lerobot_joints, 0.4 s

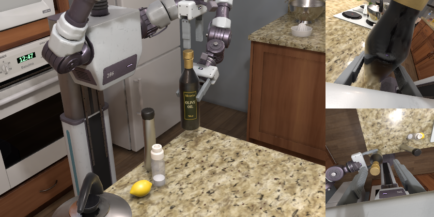R joints 148 -4 -112 83 -74 61 168, 429 40 381, 0 0 -100, 9 -100 0, 70. L joints -56 131 23 134 15 11 75, 393 56 176, 7 -90 -43, -100 -8 0, 69. Torso joints 769. Camera 1151 -1017 807, -56 69 -46, 79 61 -5
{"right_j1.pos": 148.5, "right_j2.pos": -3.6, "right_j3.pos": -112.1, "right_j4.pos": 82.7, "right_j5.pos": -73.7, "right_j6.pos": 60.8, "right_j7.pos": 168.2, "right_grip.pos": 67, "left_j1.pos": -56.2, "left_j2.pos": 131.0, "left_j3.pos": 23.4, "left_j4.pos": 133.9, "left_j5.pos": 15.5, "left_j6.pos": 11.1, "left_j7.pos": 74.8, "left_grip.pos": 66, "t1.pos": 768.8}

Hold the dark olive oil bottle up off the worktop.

{"right_j1.pos": 148.5, "right_j2.pos": -3.6, "right_j3.pos": -112.0, "right_j4.pos": 82.8, "right_j5.pos": -73.7, "right_j6.pos": 60.8, "right_j7.pos": 168.3, "right_grip.pos": 67, "left_j1.pos": -56.1, "left_j2.pos": 130.7, "left_j3.pos": 23.3, "left_j4.pos": 134.3, "left_j5.pos": 15.5, "left_j6.pos": 11.0, "left_j7.pos": 74.5, "left_grip.pos": 57, "t1.pos": 769.1}
